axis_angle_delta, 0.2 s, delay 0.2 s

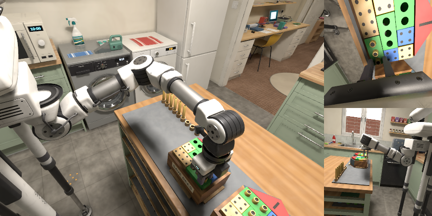R 587 -403 120, 0 -1 -100, 100 -2 0, 27. Base. Camera 316 -536 606, 45 63 -63, 83 -55 4

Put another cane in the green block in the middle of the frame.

position: 1.4 2.1 2.8; rotation: 0.12 0.90 0.43 0.1
base: 0.0 0.0 0.0
